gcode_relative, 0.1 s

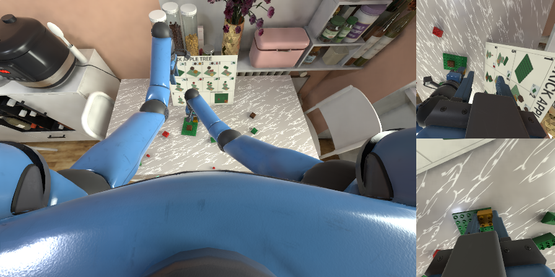R 558 64 28, 0 0 -100, -15 -99 0, 31. L 685 159 249, 0 0 -100, 99 -15 0, 52. Base. Camera 88 -2 818, 38 -1 -92, -3 -100 0

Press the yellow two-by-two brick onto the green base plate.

T1 G91 G1 X-0.6 Y0.0 Z-4.3 A0.0 B0.0 C0.0 S21.2
